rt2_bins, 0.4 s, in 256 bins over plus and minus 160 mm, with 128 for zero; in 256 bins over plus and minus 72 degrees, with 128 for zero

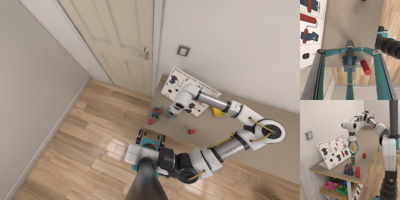R 378 -107 153, 0 0 -100, -83 55 0, 23, tips 0 -18 199, 15 10 199, -16 8 199. Base. Camera 148 8 945, 35 10 -93, 26 -97 0

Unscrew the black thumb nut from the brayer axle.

0 128 128 128 128 127 212 244 128 130 127 125 126 127 132 126 126 128 128 128
